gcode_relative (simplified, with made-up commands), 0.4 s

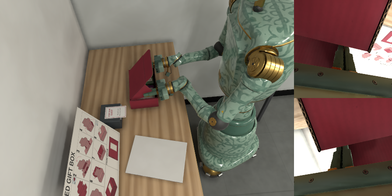R 579 -120 103, 98 9 -17, -9 100 3, 2. L 552 96 107, 97 18 -17, -19 98 -4, 2. Base. Camera 414 914 1099, 10 -62 -78, -99 -6 -8

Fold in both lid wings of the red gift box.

T1 G91 G1 X0.0 Y0.0 Z0.0 A0.0 B0.0 C0.0 S0.2
T2 G91 G1 X0.6 Y0.6 Z0.3 A0.4 B0.0 C0.5 S22.0
